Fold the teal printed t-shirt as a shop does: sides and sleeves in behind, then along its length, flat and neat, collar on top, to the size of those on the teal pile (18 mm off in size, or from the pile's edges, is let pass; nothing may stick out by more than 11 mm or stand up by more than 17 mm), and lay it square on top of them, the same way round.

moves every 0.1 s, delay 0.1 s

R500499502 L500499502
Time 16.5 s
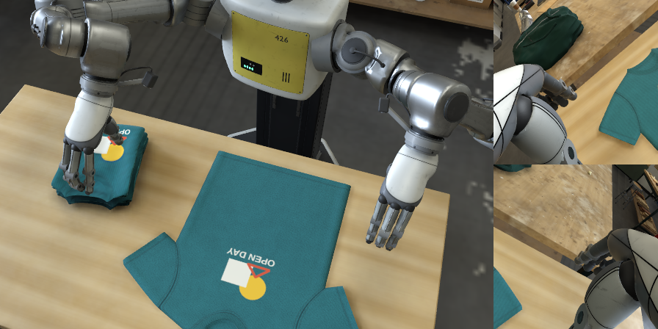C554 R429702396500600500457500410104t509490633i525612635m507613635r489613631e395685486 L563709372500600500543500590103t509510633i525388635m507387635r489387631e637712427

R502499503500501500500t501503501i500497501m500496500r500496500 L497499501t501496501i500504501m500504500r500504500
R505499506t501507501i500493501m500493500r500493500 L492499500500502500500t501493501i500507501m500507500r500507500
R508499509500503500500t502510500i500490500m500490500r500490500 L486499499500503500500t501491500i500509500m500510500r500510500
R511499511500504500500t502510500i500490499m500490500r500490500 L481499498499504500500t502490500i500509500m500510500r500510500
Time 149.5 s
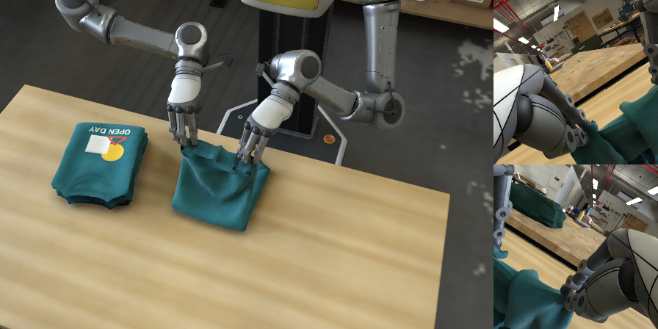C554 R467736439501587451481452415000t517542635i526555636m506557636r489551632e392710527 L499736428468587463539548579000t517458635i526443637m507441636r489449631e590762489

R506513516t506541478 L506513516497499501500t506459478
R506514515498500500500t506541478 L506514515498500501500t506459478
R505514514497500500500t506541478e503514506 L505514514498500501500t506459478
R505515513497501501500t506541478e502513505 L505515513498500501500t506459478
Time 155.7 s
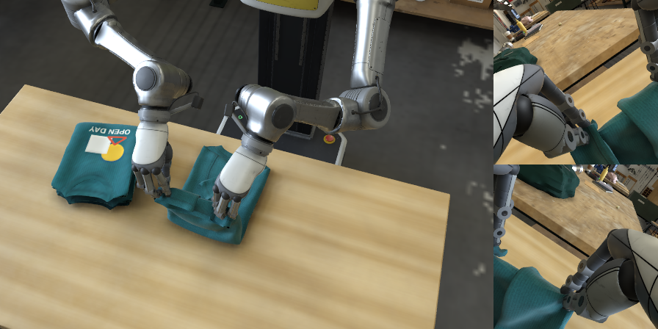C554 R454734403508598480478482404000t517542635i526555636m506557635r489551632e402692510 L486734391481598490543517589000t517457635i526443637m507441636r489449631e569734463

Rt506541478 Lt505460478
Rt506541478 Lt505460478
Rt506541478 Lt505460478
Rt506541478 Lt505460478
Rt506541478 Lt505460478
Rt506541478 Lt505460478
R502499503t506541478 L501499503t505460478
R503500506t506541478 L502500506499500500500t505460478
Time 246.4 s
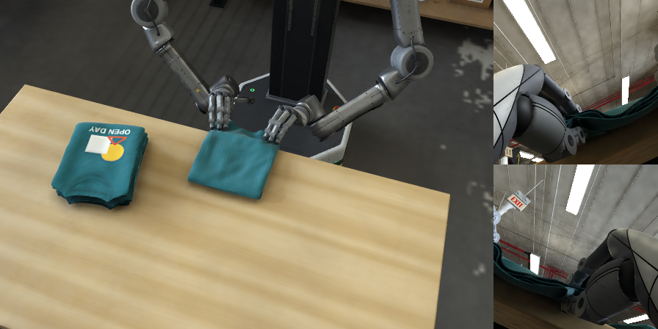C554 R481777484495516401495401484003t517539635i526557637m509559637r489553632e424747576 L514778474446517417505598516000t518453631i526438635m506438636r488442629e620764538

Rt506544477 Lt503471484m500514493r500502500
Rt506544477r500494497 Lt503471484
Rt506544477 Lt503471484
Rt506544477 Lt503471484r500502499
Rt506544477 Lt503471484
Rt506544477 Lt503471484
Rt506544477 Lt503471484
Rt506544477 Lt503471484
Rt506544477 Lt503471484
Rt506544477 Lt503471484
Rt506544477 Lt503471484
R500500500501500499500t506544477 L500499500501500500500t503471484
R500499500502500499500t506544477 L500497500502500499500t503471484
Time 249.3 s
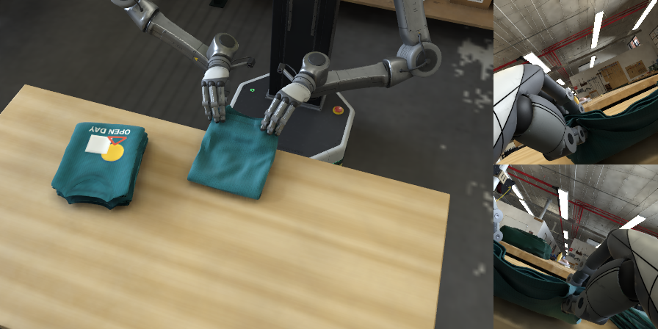C554 R480762480503564423479425437003t516539635i526556636m510559637r489547629e409728576 L512762470453564440521574564000t518453632i528439636m506439636r488445629e625761537

R498483494511500497500t506544477e494480492 L498485494511499496500t504468483i493524489
R498483494511500496500t506544477e494479491 L498484494511500496500t504468483
R498483493511500496500t506544477m496483492 L498483493511500496500t504468482m499515493
R497483491511500497500t506544477 L498483492511500496500t504468482i494525488
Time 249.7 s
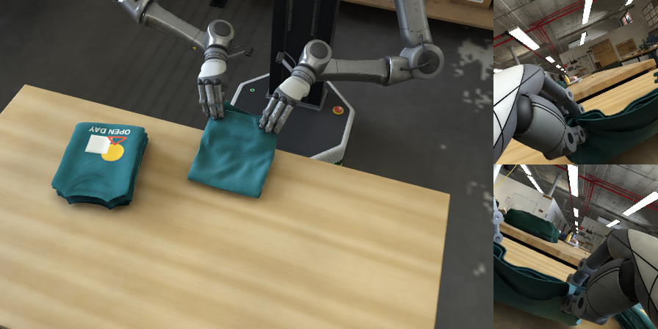C554 R479756478507576435475438425003t516539635i525556636m510559637r489547629e406719572 L511756467456576452524562575000t518453632i526438636m506439636r488445629e623755526

R497482491511500497500t506545477 L498482491511500496500t504468482m500515493
R497482490511500497500t506545477 L497482490510500496500t504468482e491475473
R496482489511500496500t506545477i493475488 L496482489510500496500t504467482
R496482489511500496500t506545477 L496481489511500496500t504467482
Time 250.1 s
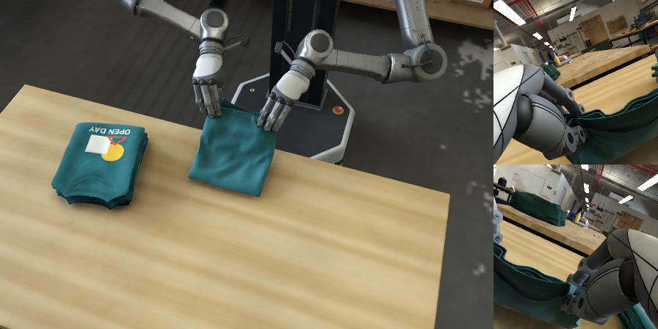C554 R478750474511585449473453416003t516538635i525556636m511559637r489547629e404709568 L510749463461585465528547584000t518453632i527439636m506440636r488445629e619745515

R496481489511500497500t506545476m495483491e499469488 L497481489511500496500t504467482
R495480488511500497500t507546476m495483491e500467488 L497481488511500496500t504467482
R496480488510500497500t507546476e501468489 L497480487510499496500t504467482
R496480488509500497500t507546476m496482491e503471489 L496480487509500496500t504467482
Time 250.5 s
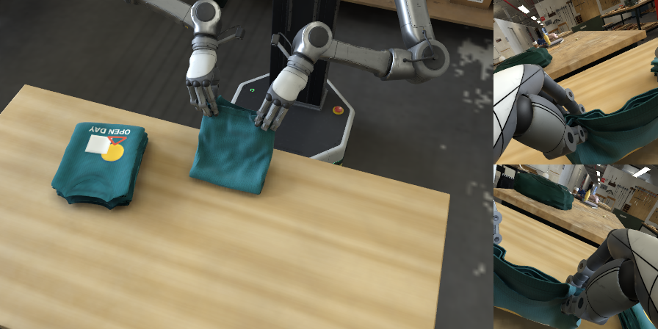C554 R476742469516592463471469410003t516538636i526555636m509559637r489547629e404695563 L509742458466592480530531590000t518453632i527439636m506440636r488445629e615735506

R495480487509500498500t507546476 L495480487509500497500t504467481i493525488
R495480487509500498500t507546476 L495479487508500497500t504467481
R496479489508500497500t507547476 L497479489508500497500t504467481
R497477491508500497500t507547476 L498478492508500497500t504467481
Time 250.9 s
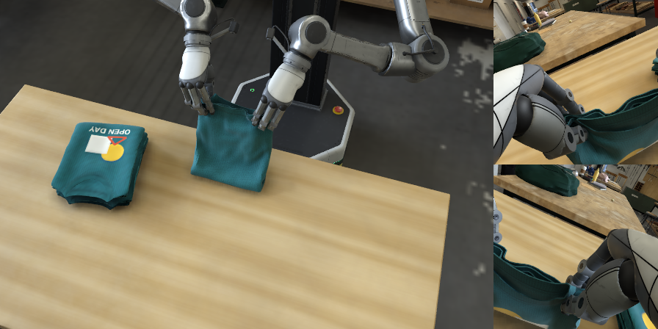C554 R474735463520595476470482406002t516538636i526555636m509558637r489547629e406684560 L507734452470595492531518593000t518453632i526439636m506440636r488445629e609725499

R498476495508500498500t507547476 L498476495508500498500t504467481i494526488
R500476499507500498500t507547476 L500476498506500498500t504467481
R501477501505500498500t507547476 L501477500505500498500t504467481
R500479502504500499500t507547476 L501480501504500498500t504467482m499515493e494481493
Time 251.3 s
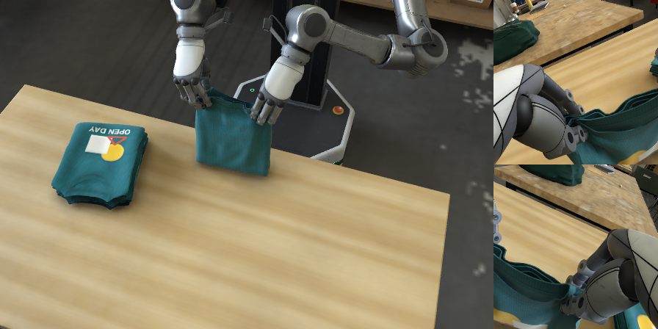C554 R474725461524596486470494405002t516537636i526554636m509558637r489547629e407675558 L506725451473596503531506595000t518454632i526439636m506440636r488445629e605716494

R500483502504500499500t507547476 L500482502503500499500t504466482
R501486502503500499500t507547476 L501485503503500499500t504466481
R502489502502500500500t507547476 L501489503503500499500t504466481m500515492
R501491502502500500500t507547476 L501491502t504466481
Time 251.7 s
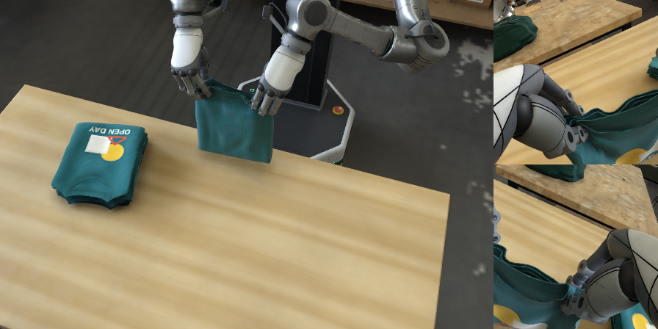C554 R474719462525596491470499405002t516537636i526554636m509558637r489547629e408670558 L506718451475596508531501595000t518454633i526439636m506440637r488445629e604711493

R501494502t507547476 L501494502t504466481
Rt507547476 Lt504466481
Rt507547476 Lt504466481
Rt507547476 Lt504466481
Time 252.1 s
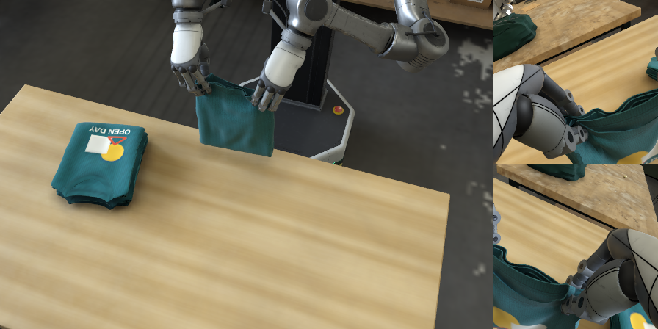C554 R474717462525596492470500405002t516537636i526554636m509558637r489547629e408669558 L507716452475597508531500595000t518454633i526439636m507440637r488445629e604710492

Rt507547476 Lt504466481
Rt507547476 Lt504466481
Rt507547476 Lt504466481
Rt507547476 Lt504466481
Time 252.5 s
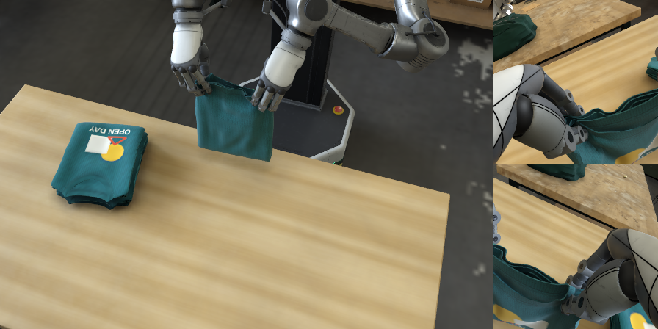C554 R474717462525596492470500405002t516537636i526554636m509558637r489547629e408669558 L506717452475597508531500595000t518454633i526439636m507440637r488445629e604710492

Rt507547476 Lt504466481
Rt507547476 Lt504466481
Rt507547476 Lt504466481
Rt507547476 Lt504466481
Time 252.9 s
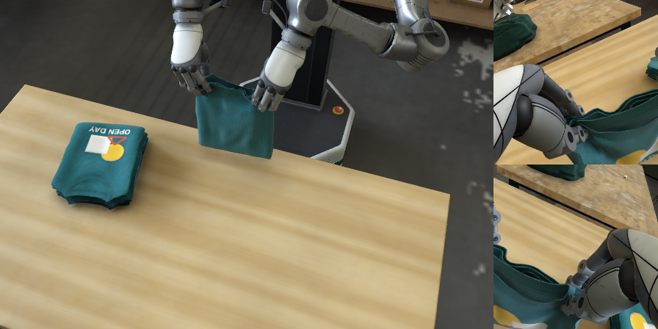C554 R474717462525596492470500405002t516537636i526554636m509558637r489547629e408669558 L506717452475597508531500595000t518454633i526439636m507440637r488445629e604710492

Rt507547476 Lt504466481
R500498502t507547476 Lt504466481
R501497504t507547476 L501497503t504466481
R502495506501500500500t507547476 L502495505501500499500t504466481
